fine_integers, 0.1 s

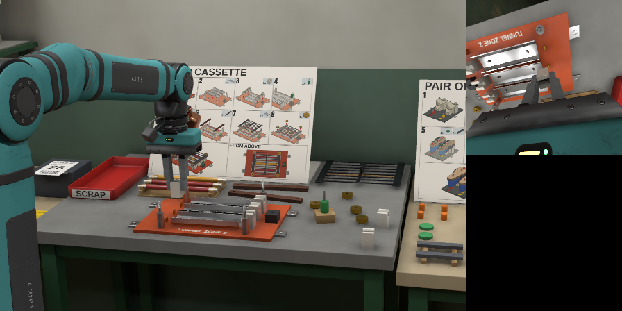R 624 110 79, 0 -1 -100, -30 95 -1, 21. Camera -598 -880 598, 79 54 -28, 55 -83 -4
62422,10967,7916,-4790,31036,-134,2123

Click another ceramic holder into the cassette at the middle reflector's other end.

62134,12203,7219,-4845,31083,-47,23
